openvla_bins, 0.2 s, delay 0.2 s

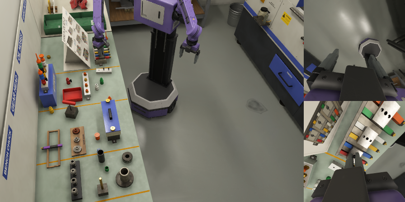R -373 -353 1936, -5 64 77, 56 -62 55, 9. L 235 -277 1696, -6 64 76, -85 -43 30, 94. Base. Camera 1351, 6 -64 -76

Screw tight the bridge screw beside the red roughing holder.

128 128 128 129 129 128 1 128 128 128 128 128 128 255 128 128 128
